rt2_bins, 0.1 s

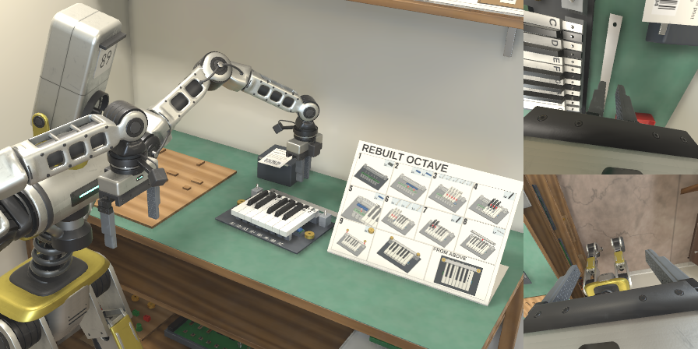R 322 -112 341, 0 0 -100, 0 -100 0, 110. L 266 679 88, 0 0 -100, 15 99 0, 18. Base. Camera 1097 -967 1033, -45 77 -46, 86 52 2

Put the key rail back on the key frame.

0 128 128 128 128 128 128 0 128 128 128 127 127 129 214 128 128 128
